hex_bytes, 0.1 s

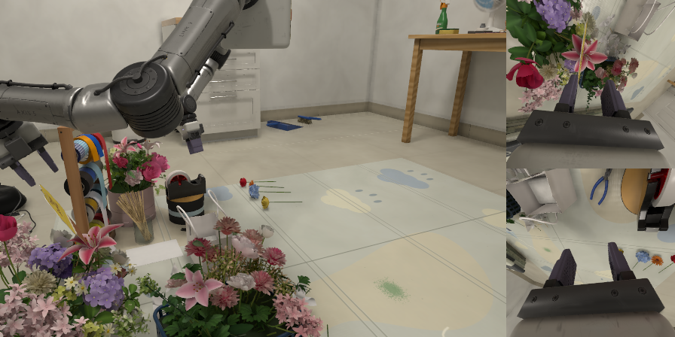R -225 402 1350, 25 94 -25, -38 33 86, 54. L -450 259 720, 31 91 27, 74 -41 53, 40. Base. Camera 735, 0 34 94, 100 1 0

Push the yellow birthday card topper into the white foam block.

8008008008008008006DC80779C8A77FF7F581A93B800800800
